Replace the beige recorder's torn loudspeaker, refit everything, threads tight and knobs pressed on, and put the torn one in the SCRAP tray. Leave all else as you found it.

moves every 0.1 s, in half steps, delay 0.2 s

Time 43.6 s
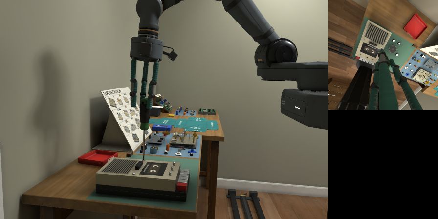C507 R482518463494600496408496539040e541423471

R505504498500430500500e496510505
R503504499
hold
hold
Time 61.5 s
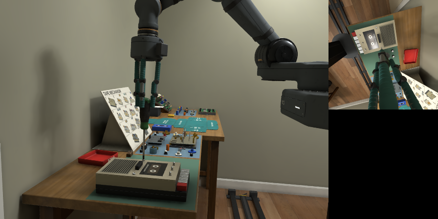C507 R484517462498600494406496466040e540423472

R500496500
R499488502500506500500
R495488502500544500500
R492494504500584500500
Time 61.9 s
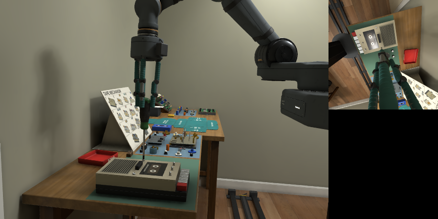C507 R484517462498600494406496466040e540423472

R492500505500602500500
R493500508498604499500
R495500509498604499500
R496500511500604500500e500506500
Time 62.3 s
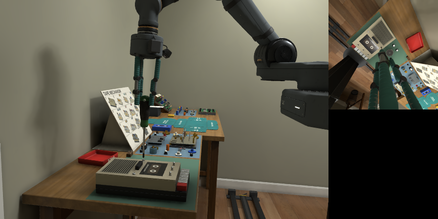C507 R482516463495600496402496518040e541422471

R498500510500604500500
R500500511498606499500
R503500510498606499500
R505500510500604500500
